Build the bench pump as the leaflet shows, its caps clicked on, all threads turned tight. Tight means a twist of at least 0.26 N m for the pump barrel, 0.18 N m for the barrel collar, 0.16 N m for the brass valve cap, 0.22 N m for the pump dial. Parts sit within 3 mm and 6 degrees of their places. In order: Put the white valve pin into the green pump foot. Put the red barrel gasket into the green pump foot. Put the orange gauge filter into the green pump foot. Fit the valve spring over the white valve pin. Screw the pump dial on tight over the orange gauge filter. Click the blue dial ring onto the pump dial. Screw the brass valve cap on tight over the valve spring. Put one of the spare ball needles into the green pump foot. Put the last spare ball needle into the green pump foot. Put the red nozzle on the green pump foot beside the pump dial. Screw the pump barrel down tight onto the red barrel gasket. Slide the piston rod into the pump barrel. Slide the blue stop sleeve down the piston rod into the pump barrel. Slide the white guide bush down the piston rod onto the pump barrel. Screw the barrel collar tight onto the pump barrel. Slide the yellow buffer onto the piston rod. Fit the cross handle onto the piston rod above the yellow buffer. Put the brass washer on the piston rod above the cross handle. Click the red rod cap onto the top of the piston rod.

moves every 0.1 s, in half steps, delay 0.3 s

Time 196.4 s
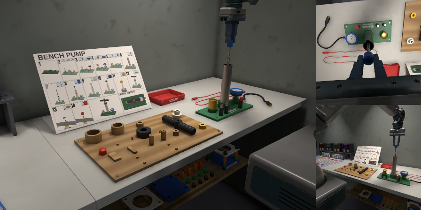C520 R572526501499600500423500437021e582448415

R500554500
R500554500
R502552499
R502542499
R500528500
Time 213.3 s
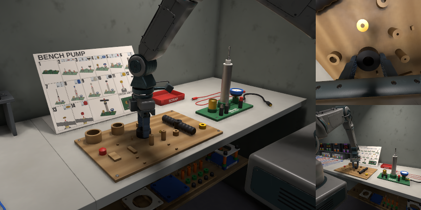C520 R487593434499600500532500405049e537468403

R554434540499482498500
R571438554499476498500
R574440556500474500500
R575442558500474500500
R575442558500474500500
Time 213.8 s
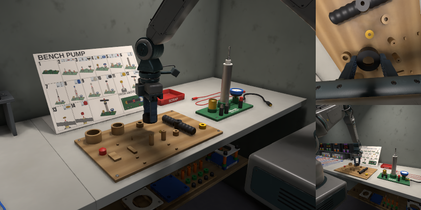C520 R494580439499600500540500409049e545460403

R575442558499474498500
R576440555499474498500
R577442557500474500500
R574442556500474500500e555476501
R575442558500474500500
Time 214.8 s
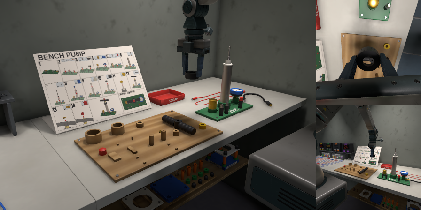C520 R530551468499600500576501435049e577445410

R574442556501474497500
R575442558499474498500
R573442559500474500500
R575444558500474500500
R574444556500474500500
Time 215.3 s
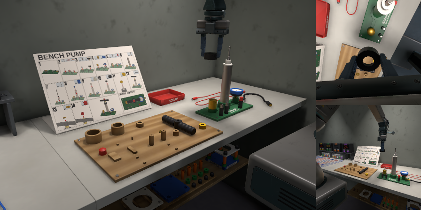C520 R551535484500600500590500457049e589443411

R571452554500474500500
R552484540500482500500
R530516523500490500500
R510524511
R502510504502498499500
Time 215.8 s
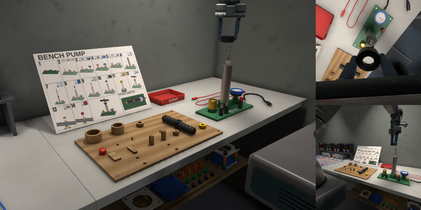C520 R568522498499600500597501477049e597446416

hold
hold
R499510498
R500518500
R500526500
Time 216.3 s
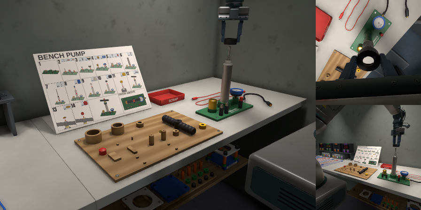C520 R572524501499600500598501481049e599448418

R498528501
R499538498
R499548498
R500554500
R501554502
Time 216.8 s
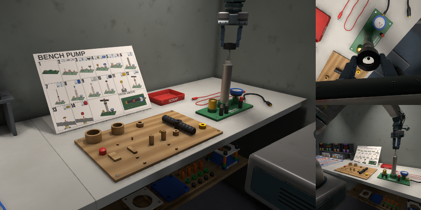C520 R572530501499600500598501481049e599448419

R500542500
R500530500
R500516500
R500506500
hold
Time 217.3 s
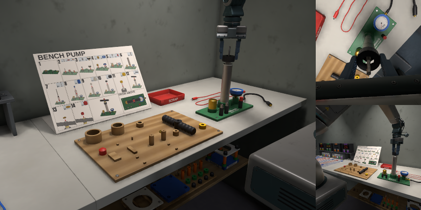C520 R572542501499600500598501481049e599451423

hold
R500502500500514500500
R500504500500530500500
R500504500500538500500
R500502500500540500500
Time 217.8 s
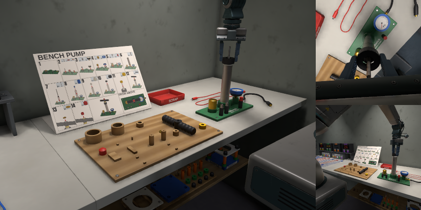C520 R572544501499600500598501481049e599452423

R500502500500542500500
R500502500500538500500
R502502499500524500500
R502500499500510500500
R500500500
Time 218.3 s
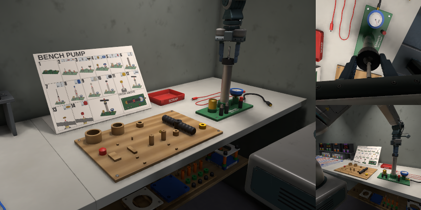C520 R572545501499600500588501452049e596452423

hold
R500500500500502500500
R499502498500514500500
R499504498500528500500
R499504498500536500500
R500502500500540500500
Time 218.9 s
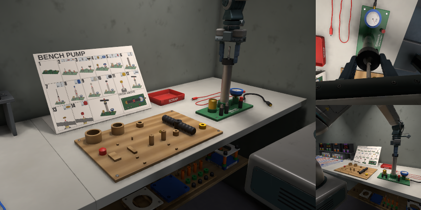C520 R572545501499600500581501442049e596452423

R500502500500542500500
R500502500500538500500
R500502500500524500500
R500500500500510500500
R500500500
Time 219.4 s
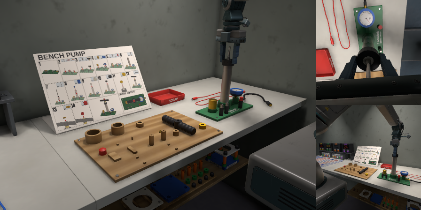C520 R572546501500600500560500420049e593452422

hold
hold
R500508500
R500514500500508500500
R500512500501546502500
R500504500501588502500
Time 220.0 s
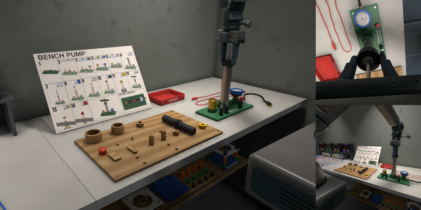C520 R572546501500600500551500414049e593452422

R500504500500614500500e463500494
R500504500501620502500
R500504500501620502500
R500504500501620502500
R500504500500620500500
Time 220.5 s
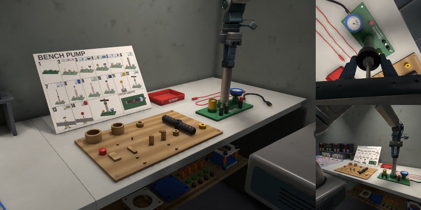C520 R572547501499600500513500401049e588452422

R500504500500620500500
R500504500500620500500
R500502500500620500500
R500502500501620502500
R500502500501620502500
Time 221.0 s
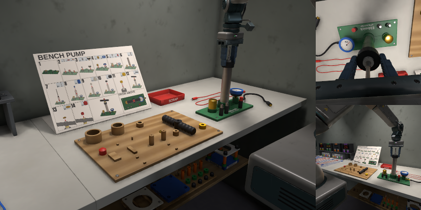C520 R572548501499600500415500448049e580453421

R500502500500620500500e461514493
R500502500500620500500
R500502500501620502500
R500502500501620502500
R500502500501620502500
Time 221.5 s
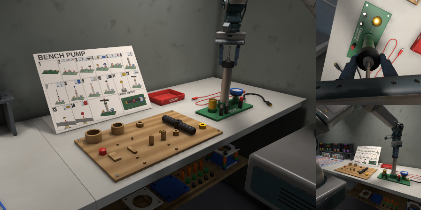C520 R572548501500600500412500548049e572455419

R500502500501620502500
R500500500501620502500
R500500500502620499500
R500500500502620499500
R500500500500610500500e465524498
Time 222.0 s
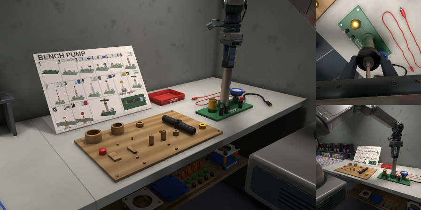C520 R571548501500600500498500600049e564459419

R500500500500572500500
hold
hold
R500500500502500499500
hold
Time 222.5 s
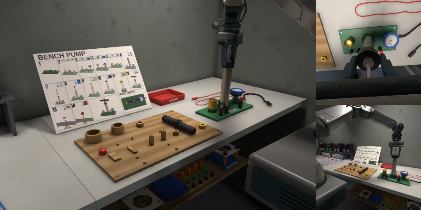C520 R571548501499600500579501561049e556464418

hold
R501500502502500499510
hold
hold
R500500500500500500500
R500500500500492500500
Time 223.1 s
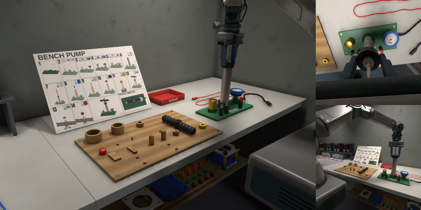C520 R571548501499600500581501559059e556464418

R502500499500454500500
R501500497500410500500
R499498498500386500500
R500500500500382500500
R500500500500382500500
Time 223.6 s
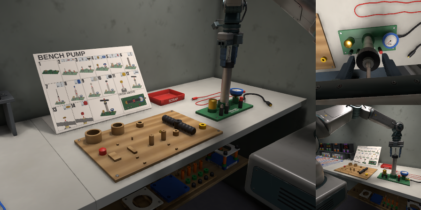C520 R571548501500600500573500569059e557464418

R500500500500382500500
R500498500500382500500
R500500500500382500500e526488502
R500500500500382500500
R500500500499380498500
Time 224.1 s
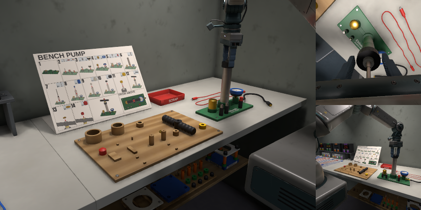C520 R572548501499600500479500598059e565458419

R501498502500382500500
R500500500500382500500
R499502498500382500500
R499500498500382500500
R500500500500382500500
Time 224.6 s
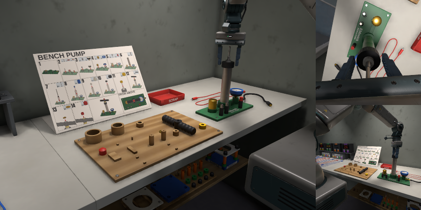C520 R572548501499600500405499531059e573455420

R501500502500382500500
R500500500502382499500
R500500500502382499500
R499500498499380498500
R500500500499380498500
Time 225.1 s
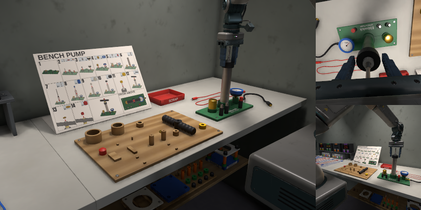C520 R572548501499600500426499433059e582453421

R500500500500382500500
R502498499500382500500e525500505
R500500500500382500500
R498500501500390500500
R500500500500428500500
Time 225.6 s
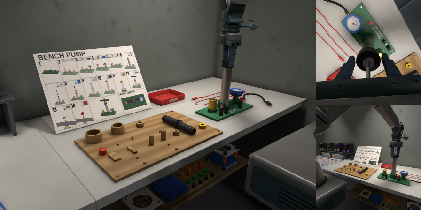C520 R572548501499600500521500402059e590452422

hold
hold
hold
R502500499500500500479
R500500500
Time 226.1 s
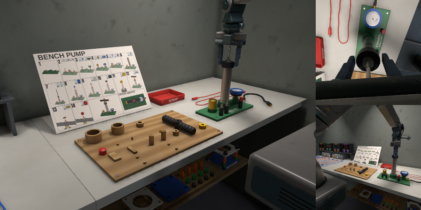C520 R572548501499600500581501442059e595453424

hold
hold
R500500500500526500500
R500500500500570500500
R500500500500604500500
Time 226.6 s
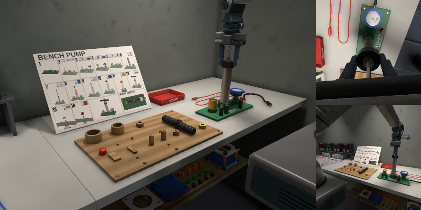C520 R572548501499600500581501442048e595453424

R500500500500616500500
R500500500500618500500
R500500500501618502500
R500500500501618502500
R500500500501620502500
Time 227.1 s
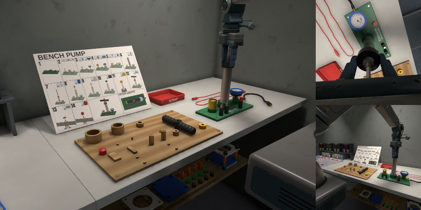C520 R572548501499600500532500405048e590452423

R500500500501620502500
R500500500501618502500
R500500500501618502500
R500500500500618500500
R500500500500618500500e462508492
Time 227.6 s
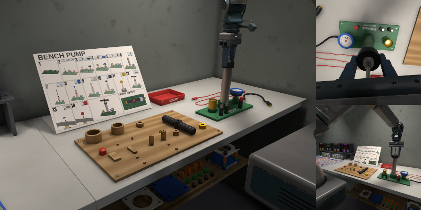C520 R572548501499600500427499432048e583453421

R500500500503618501500
R500500500502620499500
R500498500500620500500
R500498500500618500500
R500498500500618500500
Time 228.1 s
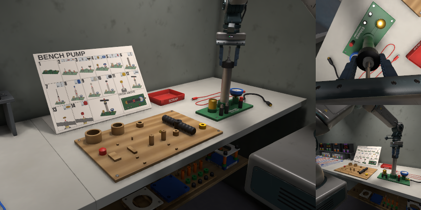C520 R572548501499600500404499529048e574455420

R500498500500618500500
R500498500500618500500
R500498500500618500500
R500498500500618500500e461522495
R500498500502618499500
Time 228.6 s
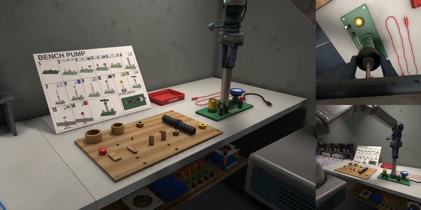C520 R571548501500600500478500598048e566458419

R500498500500618500500
R500498500500594500500
R500498500502550499500
hold
hold
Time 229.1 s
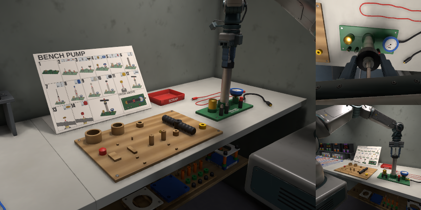C520 R571549501499600500572501569048e557463418

hold
hold
hold
R500496500
hold
hold
R500496500500500500511
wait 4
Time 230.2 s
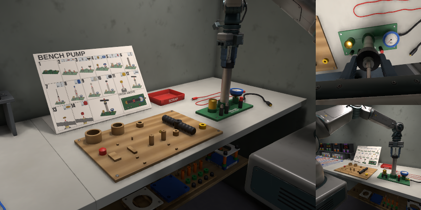C520 R571549501499600500580501559048e556464418

hold
hold
hold
R502500499500476500500
R502500499500430500500
R500500500500396500500
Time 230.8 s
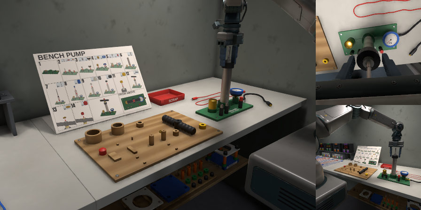C520 R571548501499600500580500559059e556464418

R500500500500384500500
R500500500500382500500
R500498500500380500500
R500498500500380500500e528484501
R500500500500382500500
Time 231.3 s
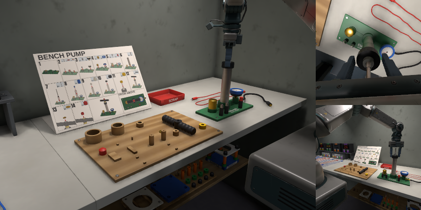C520 R571548501500600500521500598059e561461418

R500502500500382500500
R500500500500382500500
R502500499500382500500
R500498500500382500500
R500500500500382500500
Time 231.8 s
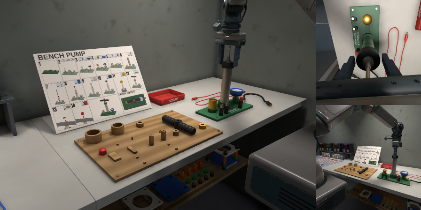C520 R571548501499600500425499567059e569456419

R500500500500382500500
R500500500502382499500
R500500500502382499500
R500500500499382498500
R500500500499382498500e525498505
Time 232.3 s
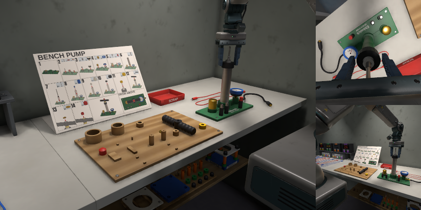C520 R572548501499600500405499469059e578454420

R500500500500382500500
R499500498500380500500
R502498499500380500500
R500500500500382500500
R500500500500382500500
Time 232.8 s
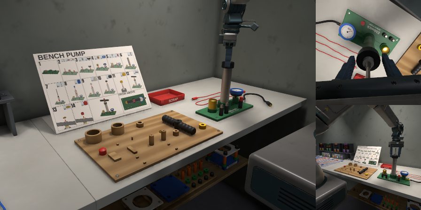C520 R572548501499600500479500402059e585452422

R500500500500382500500
R500500500502408499500
R500500500502452499500
R500500500500486500500
hold
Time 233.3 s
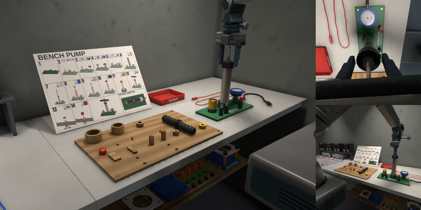C520 R572548501499600500574501432059e594453423

hold
hold
R499500498500500500479
hold
hold
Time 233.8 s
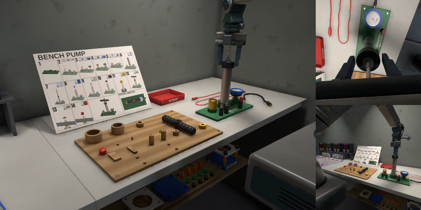C520 R572548501499600500581501442059e596453424

hold
R500500500500526500500
R500500500500570500500
R500500500500604500500
R500500500500616500500
R500500500500618500500
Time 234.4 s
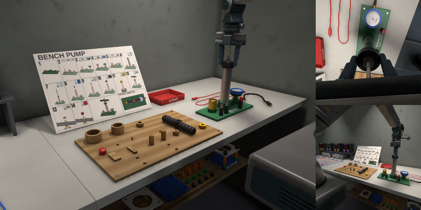C520 R572548501499600500578501437049e595453424

R500500500500618500500e462500492
R500500500501618502500
R500498500501620502500
R500498500501620502500
R500498500500618500500
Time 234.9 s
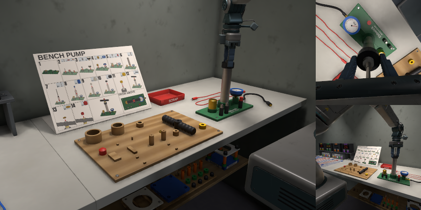C520 R572548501500600500491500400049e587452422

R500498500500618500500
R500498500501618502500
R500498500501618502500
R500498500501618502500
R500498500501618502500
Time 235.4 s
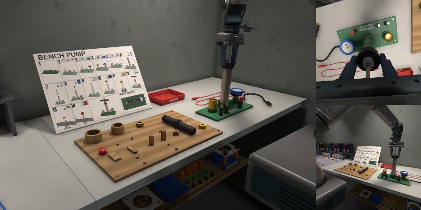C520 R572548501500600500409500458049e579453421

R500498500501620502500e463514494
R500498500501620502500
R500498500501618502500
R500498500503618501500
R500498500503618501500
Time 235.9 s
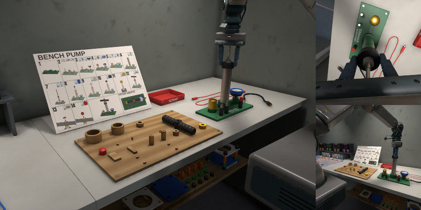C520 R571548501500600500418500558049e571456419

R502498499503618501500
R502498499502618499500
R502498499502620499500
R502498499502620499500
R502496499502594499500
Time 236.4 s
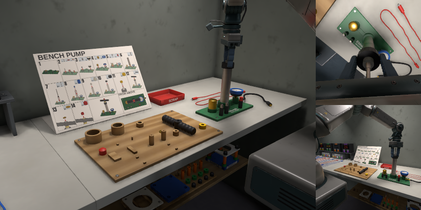C520 R571549501499600500509501600049e563460419

R502496499502548499500
hold
hold
R502496499502500499510
hold
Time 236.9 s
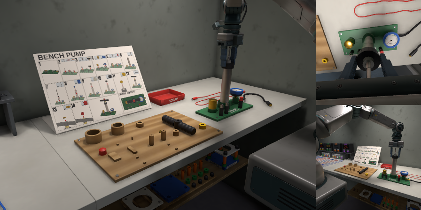C520 R571549501499600500580501560049e557464418

hold
hold
R498502501500492500500
R500502500500454500500e505498502
R500500500499410498500
